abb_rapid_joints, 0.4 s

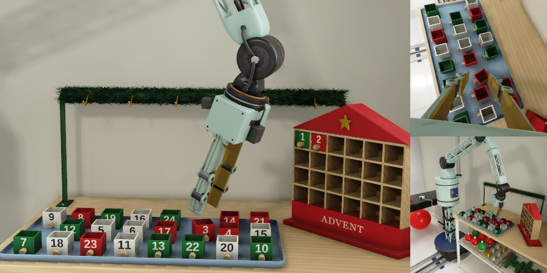R joints 4 61 94 13 45 13, 746 7 101, -33 18 -93, 46 89 1, 62. Torso joints 341. Base. Camera 796 -1362 448, -4 99 -15, 100 4 1
MoveAbsJ [3.8,61.2,94.1,13.0,45.4,12.8], vmax, fine, tool0;
g_MoveTo 62.1;
Set_torso [341.4];
Set_base [0.0,0.0,0.0];

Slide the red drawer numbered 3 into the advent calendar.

MoveAbsJ [0.2,58.7,98.6,4.7,37.6,6.2], vmax, fine, tool0;
Set_base [-0.1,-0.1,0.0];
